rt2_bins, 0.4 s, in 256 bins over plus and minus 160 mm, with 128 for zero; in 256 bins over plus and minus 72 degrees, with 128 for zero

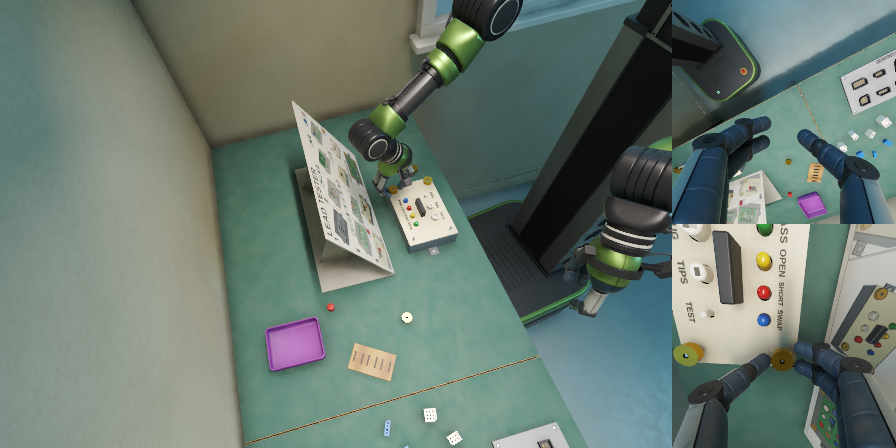R 496 -134 63, 1 0 -100, 100 2 1, 25, tips 0 -23 145, 12 19 146, -12 18 147. L 389 330 268, 0 0 -100, 65 76 0, 29, tips 0 23 145, 12 -22 147, -12 -23 147. Base. Camera 810 422 926, -13 -51 -85, -92 38 -9

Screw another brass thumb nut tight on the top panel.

0 128 129 128 128 128 216 207 128 128 127 128 128 128 128 128 128 128 128 128 128 128 128 197 128 128 128 128 128 128 128 128 128 128 128 128
